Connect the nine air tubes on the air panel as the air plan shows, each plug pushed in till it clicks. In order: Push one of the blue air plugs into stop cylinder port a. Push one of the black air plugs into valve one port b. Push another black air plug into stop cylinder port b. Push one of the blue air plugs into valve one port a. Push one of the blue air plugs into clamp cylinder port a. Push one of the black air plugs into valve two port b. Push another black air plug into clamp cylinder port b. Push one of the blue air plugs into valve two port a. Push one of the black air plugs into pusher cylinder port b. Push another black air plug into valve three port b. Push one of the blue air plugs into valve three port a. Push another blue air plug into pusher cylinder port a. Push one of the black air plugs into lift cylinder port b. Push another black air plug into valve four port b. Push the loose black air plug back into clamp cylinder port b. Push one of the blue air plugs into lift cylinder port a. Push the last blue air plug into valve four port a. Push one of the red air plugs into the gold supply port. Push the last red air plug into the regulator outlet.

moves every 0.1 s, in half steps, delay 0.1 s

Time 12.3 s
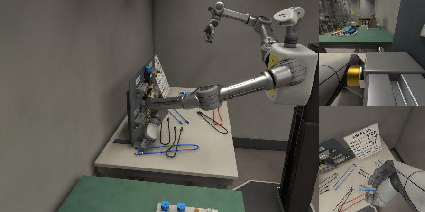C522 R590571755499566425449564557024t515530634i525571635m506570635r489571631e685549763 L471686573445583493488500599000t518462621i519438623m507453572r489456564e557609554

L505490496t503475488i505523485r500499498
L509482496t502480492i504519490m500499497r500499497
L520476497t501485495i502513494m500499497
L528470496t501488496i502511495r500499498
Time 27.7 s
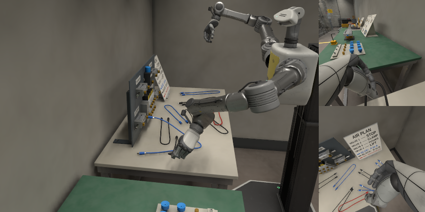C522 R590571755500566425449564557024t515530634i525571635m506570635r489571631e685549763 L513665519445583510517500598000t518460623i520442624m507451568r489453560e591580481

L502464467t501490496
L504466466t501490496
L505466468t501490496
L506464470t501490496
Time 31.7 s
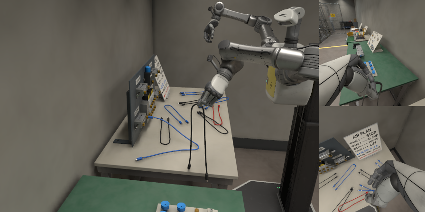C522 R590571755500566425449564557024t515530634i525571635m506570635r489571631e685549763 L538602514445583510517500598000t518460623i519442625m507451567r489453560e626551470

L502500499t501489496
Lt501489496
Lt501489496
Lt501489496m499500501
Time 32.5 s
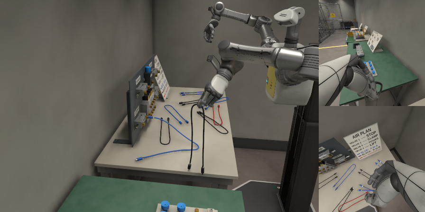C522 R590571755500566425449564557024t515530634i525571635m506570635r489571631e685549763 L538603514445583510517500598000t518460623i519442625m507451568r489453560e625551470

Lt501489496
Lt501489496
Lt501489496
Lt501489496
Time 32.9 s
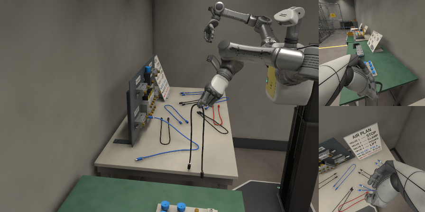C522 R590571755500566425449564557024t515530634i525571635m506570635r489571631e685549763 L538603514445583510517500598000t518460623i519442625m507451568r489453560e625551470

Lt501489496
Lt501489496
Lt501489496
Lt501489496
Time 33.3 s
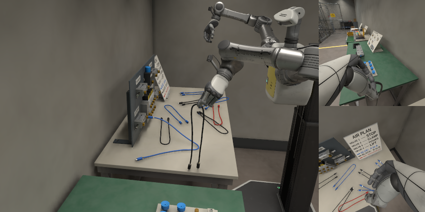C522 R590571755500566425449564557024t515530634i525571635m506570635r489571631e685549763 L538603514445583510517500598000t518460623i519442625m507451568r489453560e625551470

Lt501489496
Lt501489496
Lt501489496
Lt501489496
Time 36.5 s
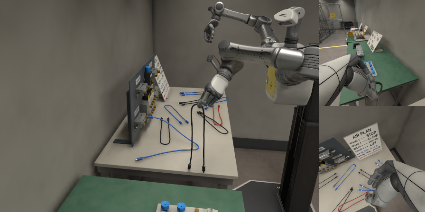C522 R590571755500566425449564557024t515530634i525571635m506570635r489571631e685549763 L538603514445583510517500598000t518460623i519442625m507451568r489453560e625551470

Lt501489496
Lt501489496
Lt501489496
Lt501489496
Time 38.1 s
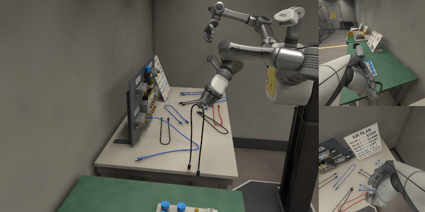C522 R590571755500566425449564557024t515530634i525571635m506570635r489571631e685549763 L538603514445583510517500598000t518460623i519442625m507451568r489453560e625551470

Lt501489496
Lt501489496
Lt501489496
Lt501489496
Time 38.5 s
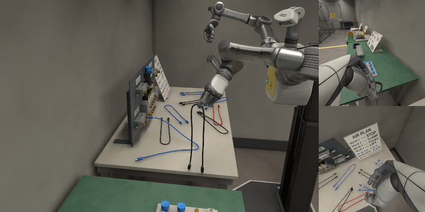C522 R590571755500566425449564557024t515530634i525571635m506570635r489571631e685549763 L538603514445583510517500598000t518460623i519442625m507451568r489453560e625551470

Lt501489496
Lt501489496
Lt501489496
Lt501489496
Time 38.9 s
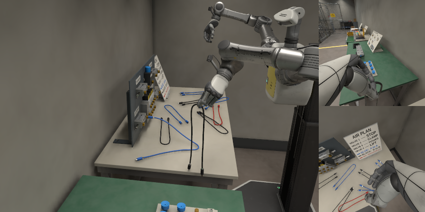C522 R590571755500566425449564557024t515530634i525571635m506570635r489571631e685549763 L538603514445583510517500598000t518460623i519442625m507451568r489453560e625551470

Lt501489496
Lt501489496
Lt501489496
Lt501489496
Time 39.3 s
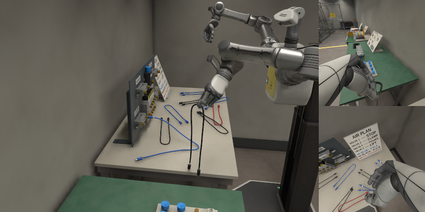C522 R590571755500566425449564557024t515530634i525571635m506570635r489571631e685549763 L538603514445583510517500598000t518460623i519442625m507451568r489453560e625551470

Lt501489496
Lt501489496
Lt501489496
Lt501489496
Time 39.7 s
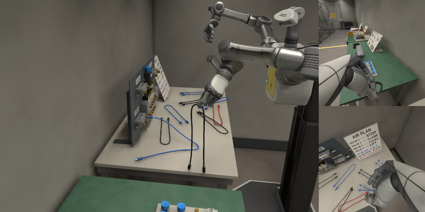C522 R590571755500566425449564557024t515530634i525571635m506570635r489571631e685549763 L538603514445583510517500598000t518460623i519442625m507451568r489453560e625551470

Lt501489496
Lt501489496
Lt501489496
Lt501489496
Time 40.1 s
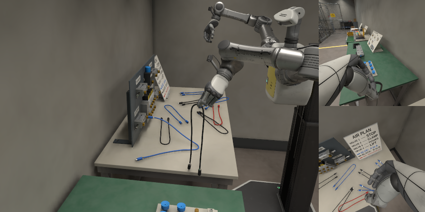C522 R590571755500566425449564557024t515530634i525571635m506570635r489571631e685549763 L538603514445583510517500598000t518460623i519442625m507451568r489453560e625551470

Lt501489496
Lt501489496
Lt501489496
Lt501489496
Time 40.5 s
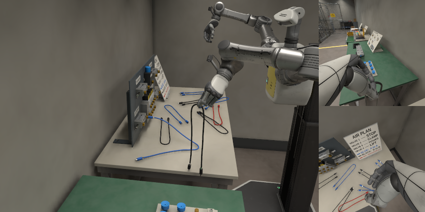C522 R590571755500566425449564557024t515530634i525571635m506570635r489571631e685549763 L538603514445583510517500598000t518460623i519442625m507451568r489453560e625551470

Lt501489496
Lt501489496
Lt501489496
Lt501489496
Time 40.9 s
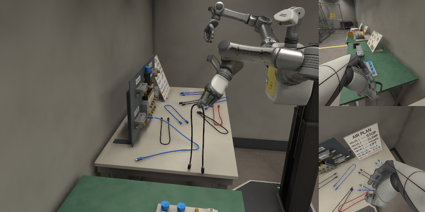C522 R590571755500566425449564557024t515530634i525571635m506570635r489571631e685549763 L538603514445583510517500598000t518460623i519442625m507451568r489453560e625551470

Lt501489496
Lt501489496
Lt501489496
Lt501489496
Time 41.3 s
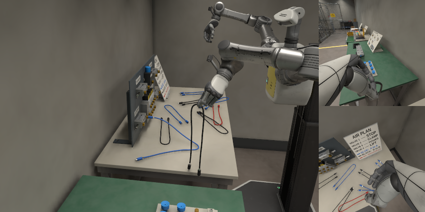C522 R590571755500566425449564557024t515530634i525571635m506570635r489571631e685549763 L538603514445583510517500598000t518460623i519442625m507451568r489453560e625551470

Lt501489496
Lt501489496
Lt501489496
Lt501489496
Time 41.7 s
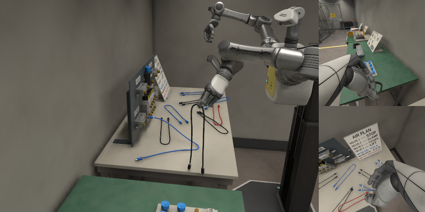C522 R590571755500566425449564557024t515530634i525571635m506570635r489571631e685549763 L538603514445583510517500598000t518460623i519442625m507451568r489453560e625551470

Lt501489496
Lt501489496
Lt501489496
Lt501489496
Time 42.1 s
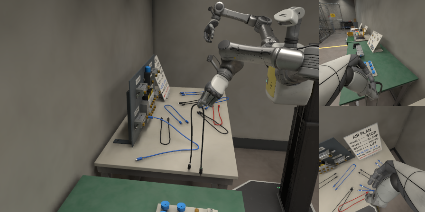C522 R590571755500566425449564557024t515530634i525571635m506570635r489571631e685549763 L538603514445583510517500598000t518460623i519442625m507451568r489453560e625551470

Lt501489496
Lt501489496
Lt501489496
Lt501489496
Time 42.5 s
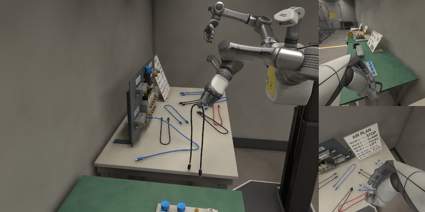C522 R590571755500566425449564557024t515530634i525571635m506570635r489571631e685549763 L538603514445583510517500598000t518460623i519442625m507451568r489453560e625551470

Lt501489496
Lt501489496
Lt501489496
Lt501489496
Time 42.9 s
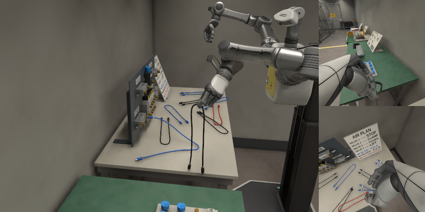C522 R590571755500566425449564557024t515530634i525571635m506570635r489571631e685549763 L538603514445583510517500598000t518460623i519442625m507451568r489453560e625551470

Lt501489496
Lt501489496
Lt501489496
Lt501489496
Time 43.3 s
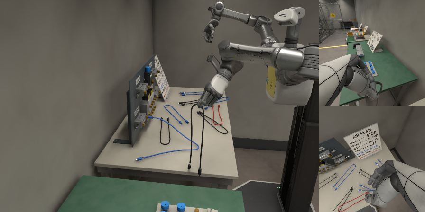C522 R590571755500566425449564557024t515530634i525571635m506570635r489571631e685549763 L538603514445583510517500598000t518460623i519442625m507451568r489453560e625551470

Lt501489496
Lt501489496
Lt501489496
Lt501489496
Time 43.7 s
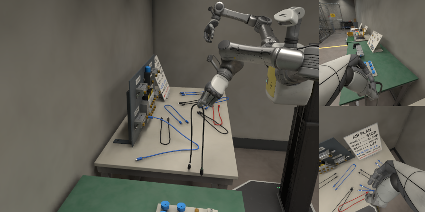C522 R590571755500566425449564557024t515530634i525571635m506570635r489571631e685549763 L538603514445583510517500598000t518460623i519442625m507451568r489453560e625551470

Lt501489496
Lt501489496
Lt501489496
Lt501489496
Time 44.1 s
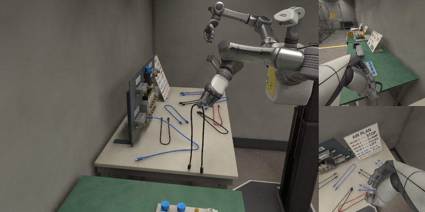C522 R590571755500566425449564557024t515530634i525571635m506570635r489571631e685549763 L538603514445583510517500598000t518460623i519442625m507451568r489453560e625551470

Lt501489496
Lt501489496
Lt501489496
Lt501489496
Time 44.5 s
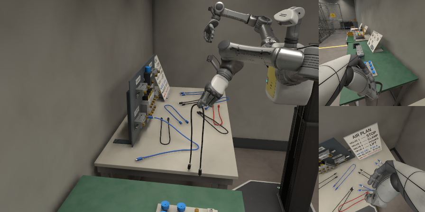C522 R590571755500566425449564557024t515530634i525571635m506570635r489571631e685549763 L538603514445583510517500598000t518460623i519442625m507451568r489453560e625551470

Lt501489496
Lt501489496
Lt501489496
Lt501489496
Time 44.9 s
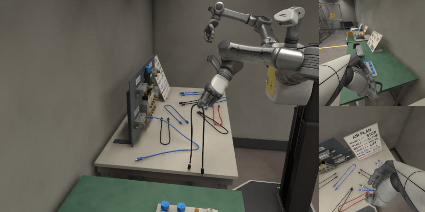C522 R590571755500566425449564557024t515530634i525571635m506570635r489571631e685549763 L538603514445583510517500598000t518460623i519442625m507451568r489453560e625551470

Lt501489496
Lt501489496
Lt501489496
Lt501489496
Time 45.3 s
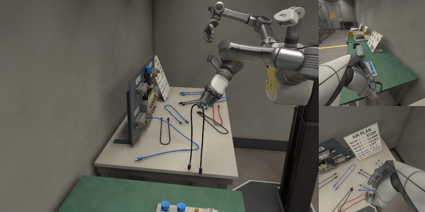C522 R590571755500566425449564557024t515530634i525571635m506570635r489571631e685549763 L538603514445583510517500598000t518460623i519442625m507451568r489453560e625551470

Lt501489496
Lt501489496
Lt501489496
Lt501489496
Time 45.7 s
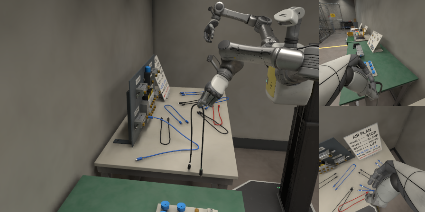C522 R590571755500566425449564557024t515530634i525571635m506570635r489571631e685549763 L538603514445583510517500598000t518460623i519442625m507451568r489453560e625551470

Lt501489496
Lt501489496
Lt501489496
Lt501489496
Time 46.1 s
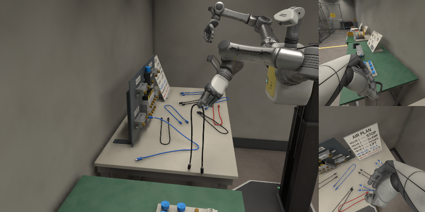C522 R590571755500566425449564557024t515530634i525571635m506570635r489571631e685549763 L538603514445583510517500598000t518460623i519442625m507451568r489453560e625551470

Lt501489496
Lt501489496
Lt501489496
Lt501489496
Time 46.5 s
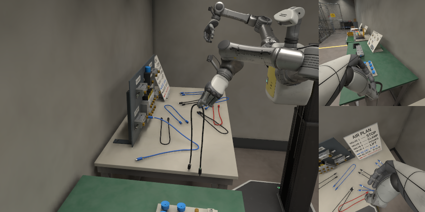C522 R590571755500566425449564557024t515530634i525571635m506570635r489571631e685549763 L538603514445583510517500598000t518460623i519442625m507451568r489453560e625551470

Lt501489496
Lt501489496
Lt501489496
Lt501489496
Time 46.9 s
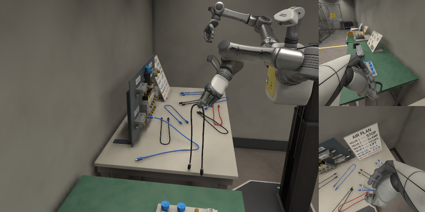C522 R590571755500566425449564557024t515530634i525571635m506570635r489571631e685549763 L538603514445583510517500598000t518460623i519442625m507451568r489453560e625551470

Lt501489496
Lt501489496
Lt501489496
Lt501489496
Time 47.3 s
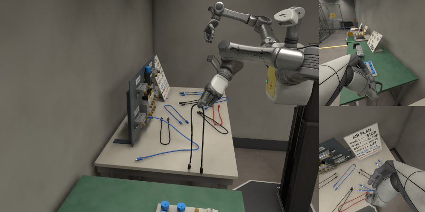C522 R590571755500566425449564557024t515530634i525571635m506570635r489571631e685549763 L538603514445583510517500598000t518460623i519442625m507451568r489453560e625551470

Lt501489496
Lt501489496
Lt501489496
Lt501489496
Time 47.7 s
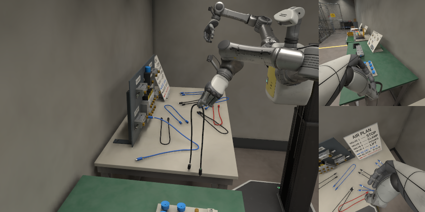C522 R590571755500566425449564557024t515530634i525571635m506570635r489571631e685549763 L538603514445583510517500598000t518460623i519442625m507451568r489453560e625551470

Lt501489496
Lt501489496
Lt501489496
Lt501489496
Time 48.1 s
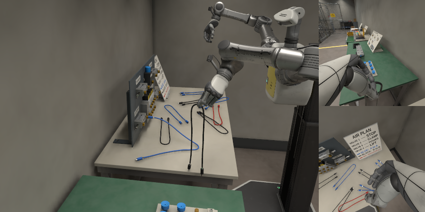C522 R590571755500566425449564557024t515530634i525571635m506570635r489571631e685549763 L538603514445583510517500598000t518460623i519442625m507451568r489453560e625551470

Lt501489496
Lt501489496
Lt501489496
Lt501489496
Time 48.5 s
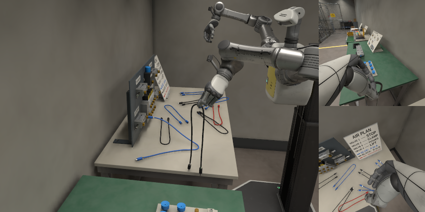C522 R590571755500566425449564557024t515530634i525571635m506570635r489571631e685549763 L538603514445583510517500598000t518460623i519442625m507451568r489453560e625551470

Lt501489496
Lt501489496
Lt501489496
Lt501489496
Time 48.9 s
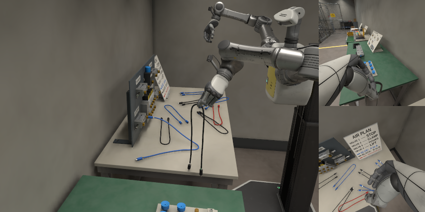C522 R590571755500566425449564557024t515530634i525571635m506570635r489571631e685549763 L538603514445583510517500598000t518460623i519442625m507451568r489453560e625551470

Lt501489496
Lt501489496
Lt501489496
Lt501489496
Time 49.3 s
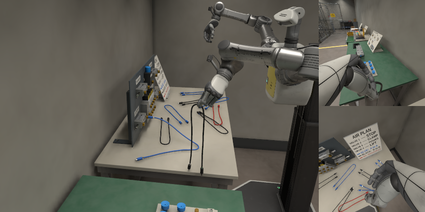C522 R590571755500566425449564557024t515530634i525571635m506570635r489571631e685549763 L538603514445583510517500598000t518460623i519442625m507451568r489453560e625551470

Lt501489496
L504498500500498500500t501489496
L514494508500494500500t501489496
L524488518500488500500t501489496
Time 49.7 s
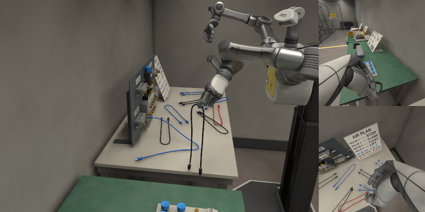C522 R590571754500566425449564557024t515530634i525571635m506570635r489571631e685549763 L538602514445583509516500599000t518460623i519442625m507451568r489453560e625551470

L542482535500480500500t501489496
L552478546500474500500t501487495i502512493
L547482544500478500500t502485494i503513492e436504523
L536488538499484498500t502483493i503515491e442496527
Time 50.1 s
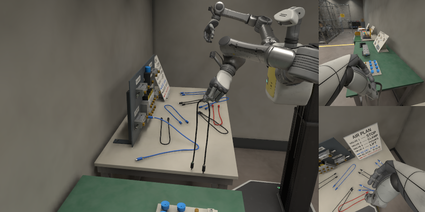C522 R590571755499566425449564557024t515530634i525571635m506570635r489571631e685549763 L547599521444583501502500600000t518460623i519443624m507451568r489453560e615552473

L530490533499486498500t502482492i504517489e449476530
L531492535499486498500t502479491i504519488e456452536
L535494553500488500500t502479490e447430557
L543496573500486500500t502479491e430420579
